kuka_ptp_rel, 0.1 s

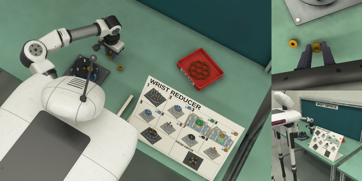R joints -76 109 97 109 74 78 -25, 680 170 47, 0 0 -100, 10 99 0, 24. Torso joints 595. Base. Camera -302 -385 1791, 44 18 -88, 50 -86 7

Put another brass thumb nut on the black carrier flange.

PTP_REL {A1 -1.06, A2 0.28, A3 -2.46, A4 0.21, A5 -0.79, A6 1.99, A7 -11.76}
GRIP(0.0)
